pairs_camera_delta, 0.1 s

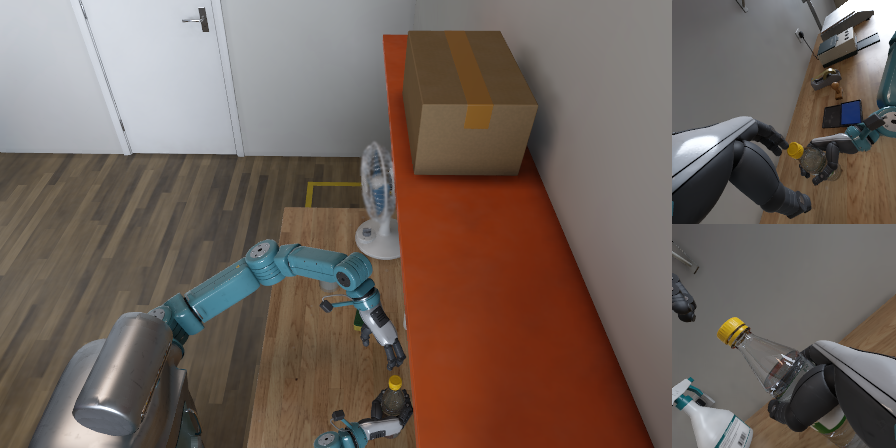R 156 431 1313, 37 -63 68, 93 25 -27, 18, tips 14 28 122, 21 62 123, 4 60 122. L 102 306 1223, 1 73 68, -70 -48 53, 68, tips 15 -5 125, 24 -89 125, 7 -89 125. Camera 1324, -1 -73 -68

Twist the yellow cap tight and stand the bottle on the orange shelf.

R: position x=-1 y=-3 z=-1 rotation rx=+0.1 ry=+0.0 rz=+0.0 grip=-15 thumb thumb_x=+2 thumb_y=+13 thumb_z=-3 index index_x=-1 index_y=-11 index_z=-3 middle middle_x=+0 middle_y=+0 middle_z=+0 | L: position x=-34 y=-22 z=+28 rotation rx=+0.0 ry=-1.8 rz=-1.0 grip=+1 thumb thumb_x=+0 thumb_y=+0 thumb_z=+0 index index_x=+0 index_y=+0 index_z=+0 middle middle_x=+0 middle_y=+0 middle_z=+0
